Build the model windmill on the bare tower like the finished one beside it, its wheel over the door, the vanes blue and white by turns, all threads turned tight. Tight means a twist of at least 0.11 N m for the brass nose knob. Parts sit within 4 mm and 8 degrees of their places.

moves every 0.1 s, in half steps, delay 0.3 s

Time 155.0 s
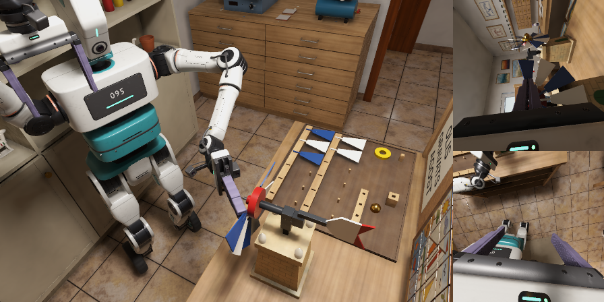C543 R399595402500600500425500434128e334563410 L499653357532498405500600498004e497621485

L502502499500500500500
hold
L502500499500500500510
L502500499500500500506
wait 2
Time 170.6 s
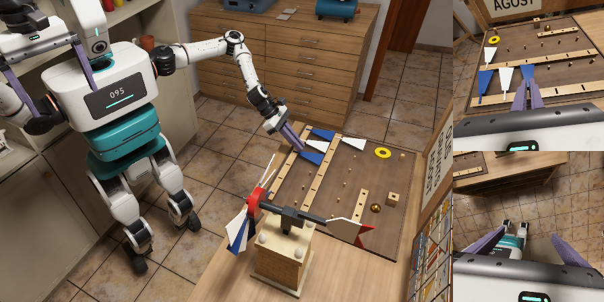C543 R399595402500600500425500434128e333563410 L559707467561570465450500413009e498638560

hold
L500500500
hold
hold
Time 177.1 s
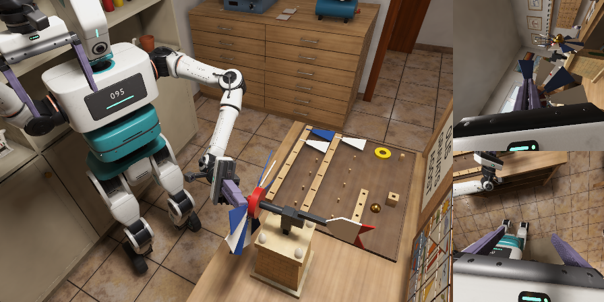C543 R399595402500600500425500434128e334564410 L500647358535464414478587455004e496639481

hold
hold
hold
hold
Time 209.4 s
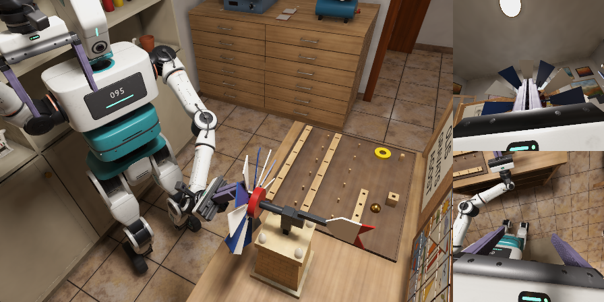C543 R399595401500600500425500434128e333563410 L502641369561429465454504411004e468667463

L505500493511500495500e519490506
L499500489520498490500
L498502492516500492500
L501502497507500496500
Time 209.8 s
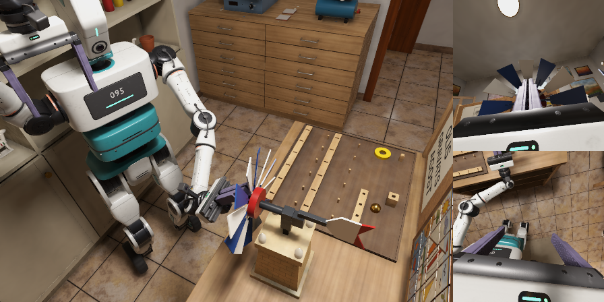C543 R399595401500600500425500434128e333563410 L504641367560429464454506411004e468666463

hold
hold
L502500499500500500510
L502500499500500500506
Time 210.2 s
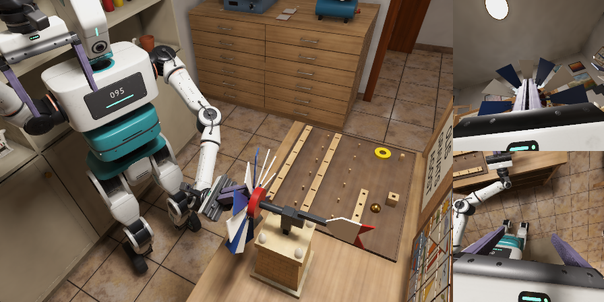C543 R399595402500600500425500434128e333563410 L504642366557430457455518412004e473665466

hold
hold
L498500501
L486500507
L470500515
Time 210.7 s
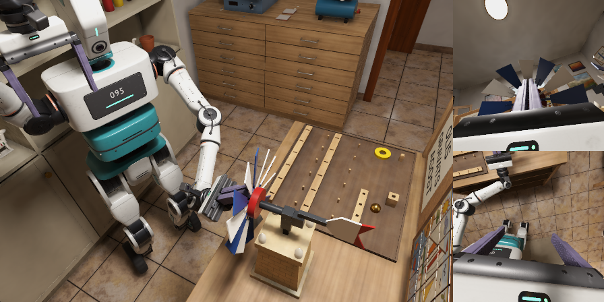C543 R399595402500600500425500434128e333563410 L504642366557430457456518412011e473665466

L461500520
L461500520
L475500513
L491500505
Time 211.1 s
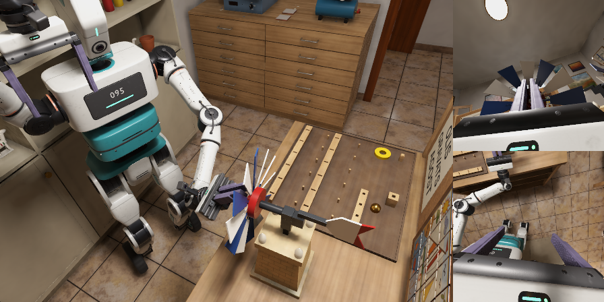C543 R399595401500600500425500434128e333563410 L500642367557430457455518412009e474665467

hold
hold
L506506520501500506540
L513516543503498514540
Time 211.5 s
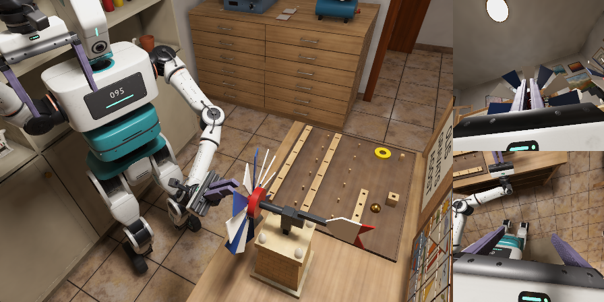C543 R399595401500600500425500434128e333563410 L495642370557430457456518412009e475666469

L526528568506496520540
L536536585506494526540e551514569
L550540594506492530540e551510577
L559542598509492531540e546510586
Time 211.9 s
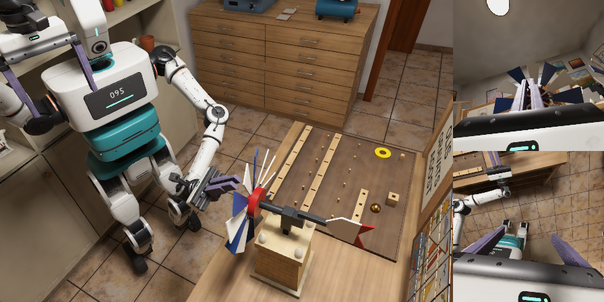C543 R399595401500600500425500434128e333563410 L497644377562435456455516412009e479668473

L565544597509494531523e542508591
L570544597507494532500e537502591
L572544593506492530500e532494589
L575542590506492530500e527488589
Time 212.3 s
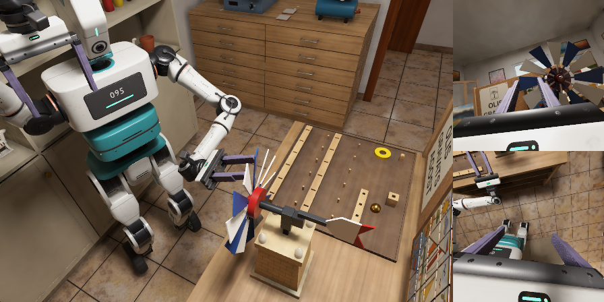C543 R399595401500600500425500434128e333563410 L508653398577455455456513411049e490671490

L578542588508492529500e524482591
L578542588508492529500e520474593
L579542585508494529500e515464591
L580540583508494529500
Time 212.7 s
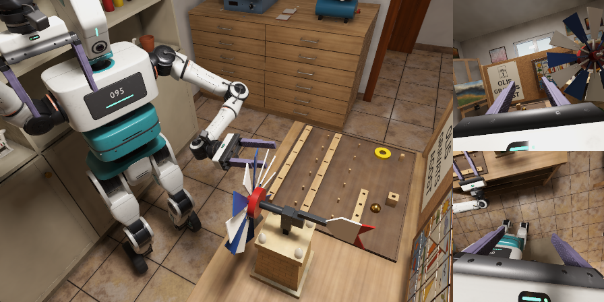C543 R399595401500600500425500434128e333563410 L525663418587477457458508410072e498669511

L582540582508492529500
L582540582508494529500
L582540582508494529500
L582538582507494528500e491448570
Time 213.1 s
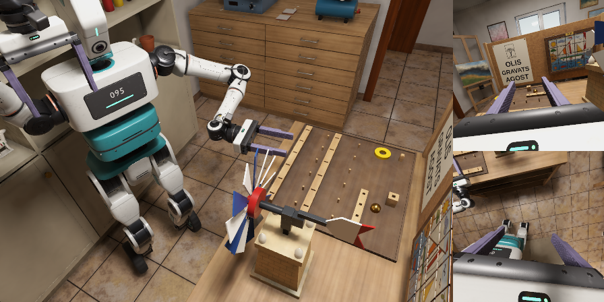C543 R399595402500600500425500434128e333563410 L543672437592500461461505408072e501662533

L583538579507494528500e490446559
L585538578508494529500
L585538578508494529500
L585538578507494528500
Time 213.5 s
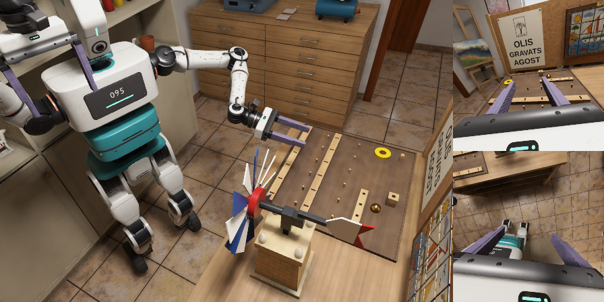C543 R399595402500600500425500434128e333563410 L561681455591522465464502407072e500651550

L583536579509494527500
L582536577509494527500
L582536577507494528500
L581536575506494526500
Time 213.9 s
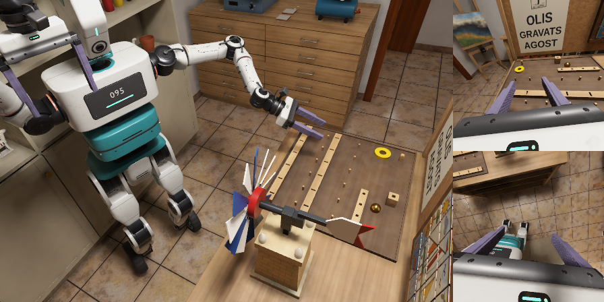C543 R399595402500600500425500434128e333563410 L580689473585544472468500405072e497643560

L575534572506496526500
L568530567507496523500
L550522551506496517500
L532518533504498512500
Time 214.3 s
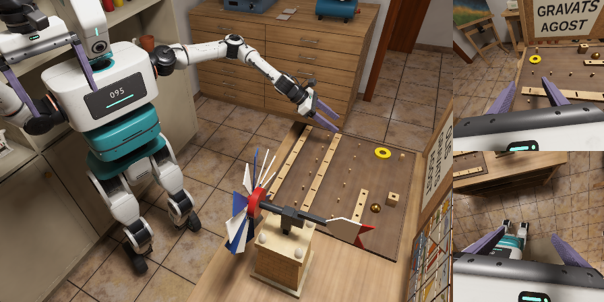C543 R399595402500600500425500434128e333563410 L599697490576561478472500404072e498641560

L517508516
L505502506
hold
hold
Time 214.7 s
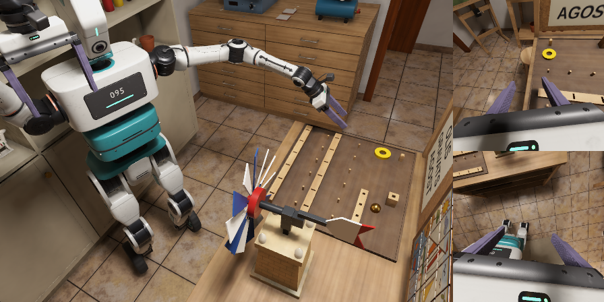C543 R399595401500600500425500434128e333563410 L609701499568571481474499403072e500643553

hold
B501500500
B508500500
B521500500
B535500500
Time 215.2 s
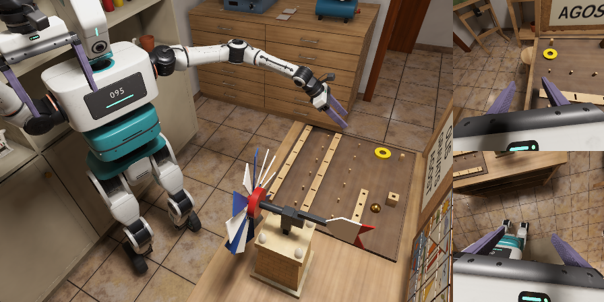C543 R399595401500600500425500434128e333563410 L609701500568570481474500403072e501643553

B547500500
B554500501
B557500501
B556500500
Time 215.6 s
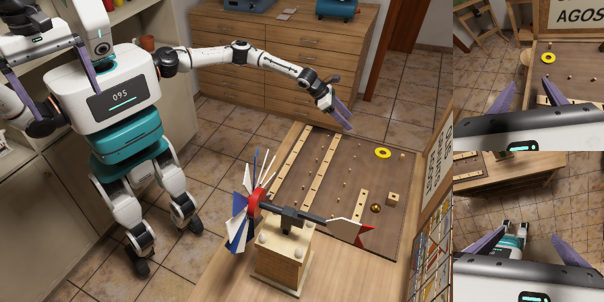C543 R404594396500600500425500434128e339563403 L614701494569570481474500403072e506643547

B552500500
B543500500
B530500500
B515500500
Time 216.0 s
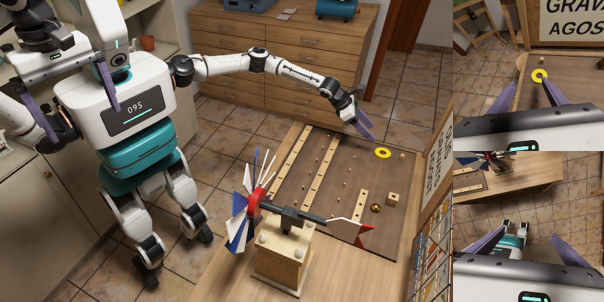C543 R421595376500600500425500434128e355563385 L631702475568570481474500403072e522643528

L497496504500500500500
hold
hold
hold
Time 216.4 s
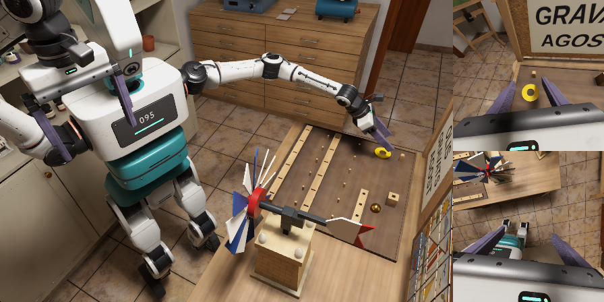C543 R431595365499600501425500434128e365563374 L641702464568571482474500403072e532643517

hold
hold
hold
L499522498
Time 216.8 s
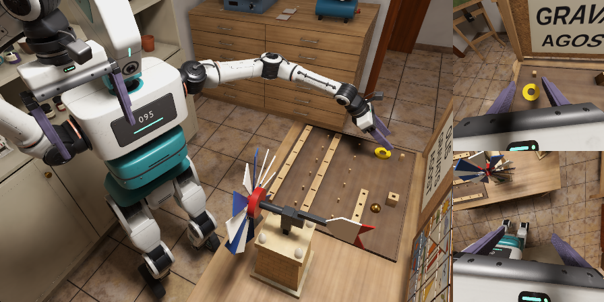C543 R430595366500600500425500434128e365563374 L640701465568571482474500403072e532643518

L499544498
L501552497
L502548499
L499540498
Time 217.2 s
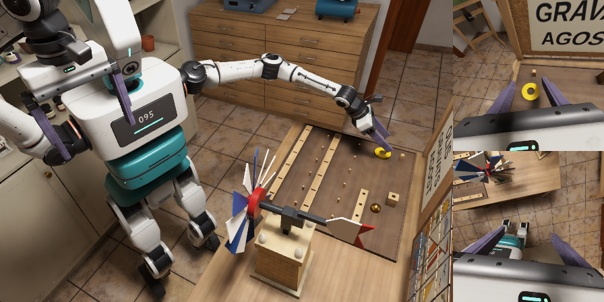C543 R430595366500600500425500434128e365563374 L640705464568571482474500403072e532644517

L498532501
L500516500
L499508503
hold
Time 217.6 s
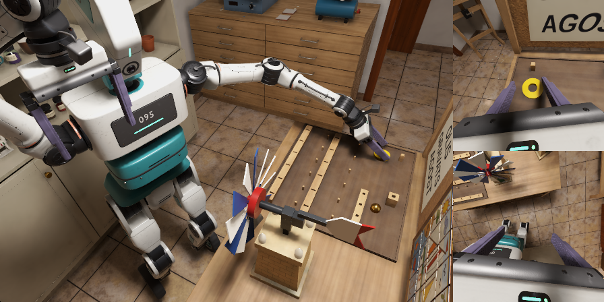C543 R430595366500600500425500434128e365563374 L640714464568571481474500403072e532648515

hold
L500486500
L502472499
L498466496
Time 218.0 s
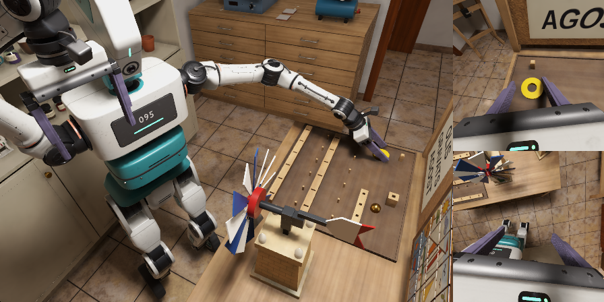C543 R430595366500600500425500434128e365563374 L640716464568571482474500403072e532649514

L494472492
L494490492
L493510490
L495514494
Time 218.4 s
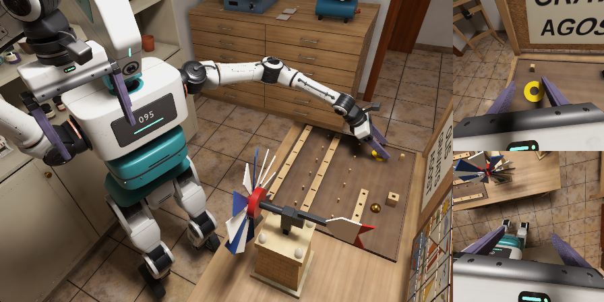C543 R430595366500600500425500434128e365563374 L640711463568571482474500403072e532647515

hold
hold
L495494494500510500500
L489490488500522500500
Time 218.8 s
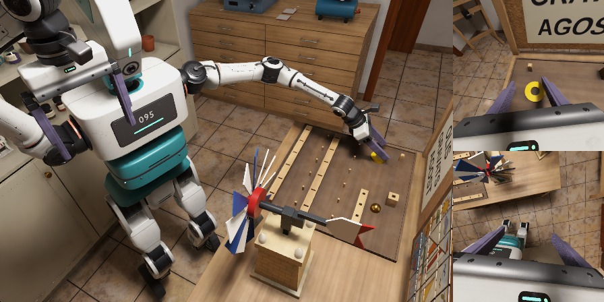C543 R430595366500600500425500434128e365563374 L639712462568571482474500403072e532647516

L486488485500530500500
L483490484500534500500
L487502488500524500500
L495516496500512500500
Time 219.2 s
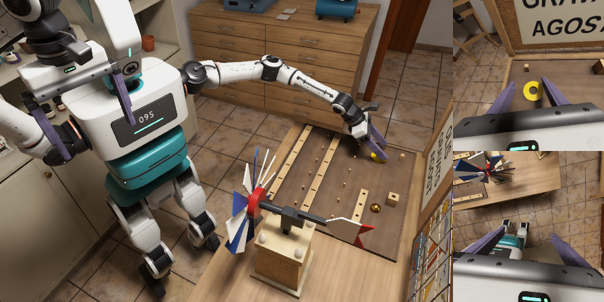C543 R430595366500600500425500434128e365563374 L637710460566571474464500407072e531646517

L501514497
hold
hold
hold
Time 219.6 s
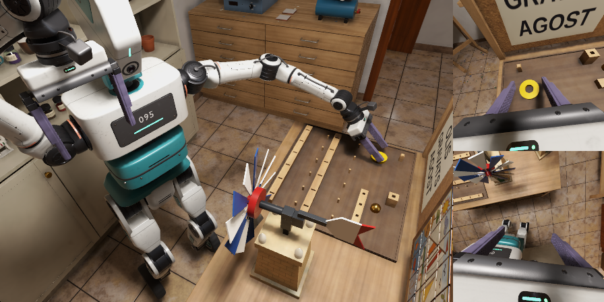C543 R430595366500600500425500434128e365563374 L635711458561571465450500413072e531646519

hold
hold
L497500499
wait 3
L499512503
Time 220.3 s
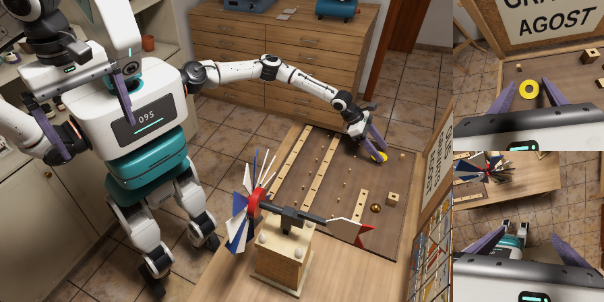C543 R430595366500600500425500434128e365563374 L635711458561571465450500413072e531646519

L498520505
L499522503
L500518500
hold
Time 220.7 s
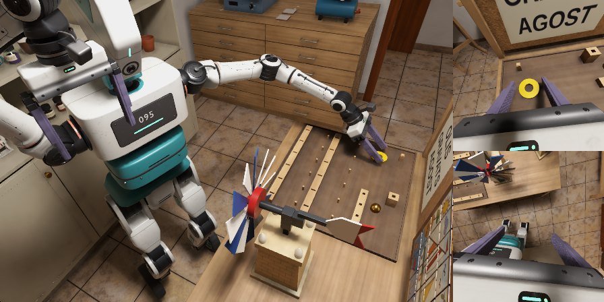C543 R430595366500600500425500434128e365563374 L635713458561571465450500413072e531646519

hold
L501500502
hold
L500500500500500500460
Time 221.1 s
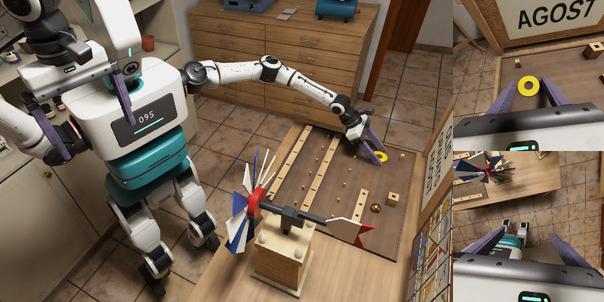C543 R430595366500600500425500434128e365563374 L634716459561571465450500413072e531647519

L499500498500500500460
L500500500500500500460
hold
L500500500500500500460
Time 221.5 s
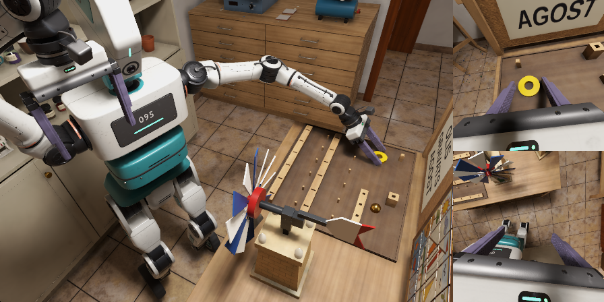C543 R430595366500600500425500434128e365563374 L634716459561571465450500413072e531647519

L500500500500500500490
L500498500500500500490
L498482501500500500490
L495462498499500498500
L474442493496500493500
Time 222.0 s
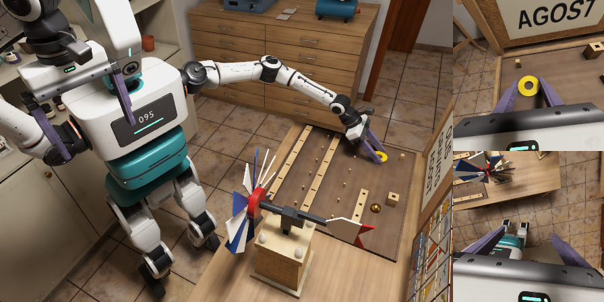C543 R430595366500600500425500434128e365563374 L635716459561571465450500413057e531647519

L453432488494502488500
L434440484493502481500
L423450481491502478500
L419460474491504478500
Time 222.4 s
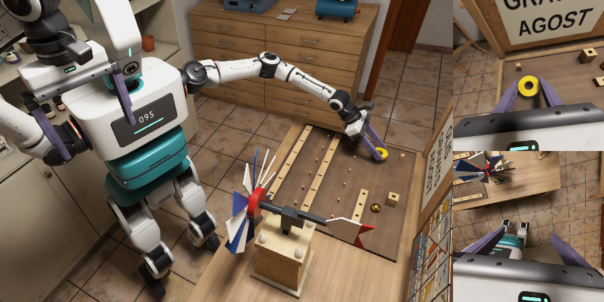C543 R430595366500600500425500434128e365563374 L632708458563569464450501413057e529644523

L418466472492504479500
L418470472490504480500
L410468469488504477500
L400466466488504472500
